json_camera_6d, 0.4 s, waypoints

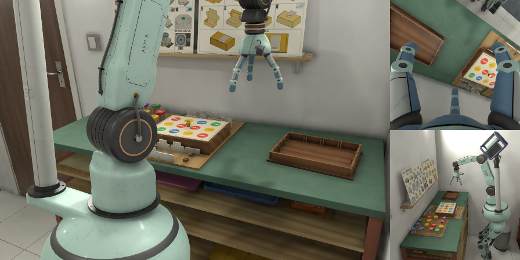R 183 -145 1030, 5 92 38, -87 -15 47, 142, tips 0 -82 147, 71 41 147, -71 41 147. Base. Camera 535, -5 -93 -37
{"arm": {"position": [0.183, -0.145, 1.030], "rotation": [-0.490, 0.352, -0.798, -0.870, -0.145, 0.471], "gripper": 0.142, "thumb": [0.000, -0.082, 0.147], "index": [0.071, 0.041, 0.147], "middle": [-0.071, 0.041, 0.147]}, "base": [0.000, 0.000, 0.000]}

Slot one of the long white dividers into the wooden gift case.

{"arm": {"position": [0.185, -0.145, 1.032], "rotation": [-0.490, 0.348, -0.799, -0.870, -0.146, 0.470], "gripper": 0.142, "thumb": [0.000, -0.082, 0.147], "index": [0.071, 0.041, 0.147], "middle": [-0.071, 0.041, 0.147]}, "base": [0.018, -0.004, 0.041]}
